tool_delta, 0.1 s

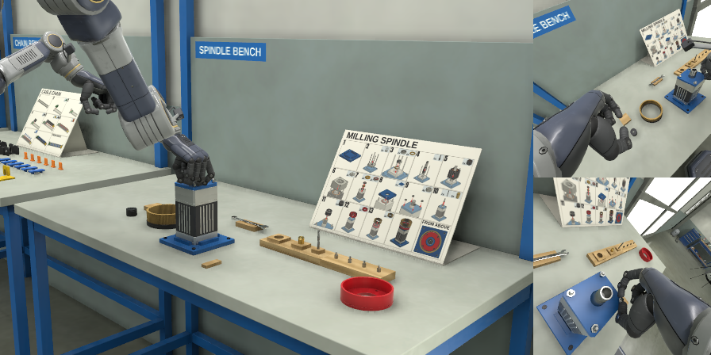R -176 373 1515, 0 100 1, 93 0 -36, 0, tips 15 36 105, 25 55 107, 6 44 64, -9 41 58, -22 41 53. L -460 230 1774, 18 94 -29, -86 1 -51, 8, tips 18 -30 106, 18 -64 108, 6 -43 74, -10 -40 66, -21 -39 59. Base. Camera 1382, 0 22 98, 100 -1 0

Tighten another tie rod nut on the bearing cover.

R503498502500500553500t504510496i495490494m500501500r500500500l500501499 L499499500500500500501t500500500i499500500m500500500r500500499l500500500 B500500500
